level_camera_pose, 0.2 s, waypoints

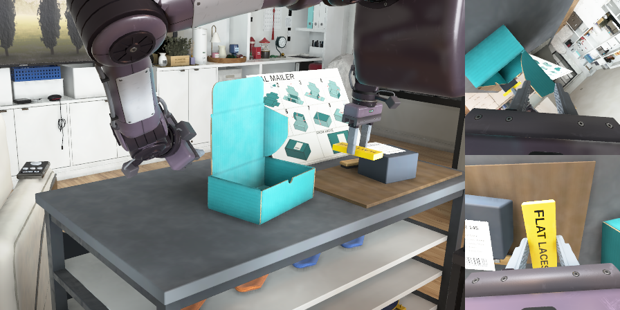R 340 354 1359, -5 100 5, -73 0 -68, 44. L -79 283 1088, 34 29 89, -56 -70 44, 40. Base. Camera 462, 1 27 96, 100 -2 0
R585588590495600505427500432044 L480571522534529589444430544040 B500500500

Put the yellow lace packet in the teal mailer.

R585587590495600505427500432042
